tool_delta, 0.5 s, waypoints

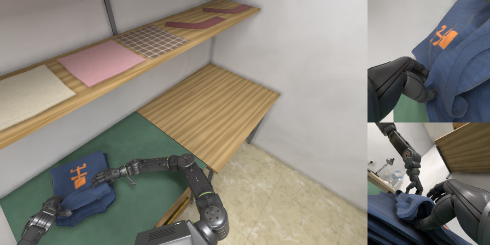R -413 909 356, -76 53 -38, -47 -85 -24, 55, tips 13 5 105, 18 73 105, 3 73 105, -11 74 103, -23 74 92. L -576 925 259, -11 99 11, 48 15 -87, 20, tips 13 -23 104, 17 -56 105, 3 -56 105, -10 -51 102, -23 -51 92. Base. Camera 1766, 2 75 66, 100 -2 0

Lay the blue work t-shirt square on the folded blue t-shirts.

R502508510501500499499t499501500i500500500m500500500r500500500l500500500 L500500501500500500501t500502500i500501499m500500500r500501500l500500500 B500500500
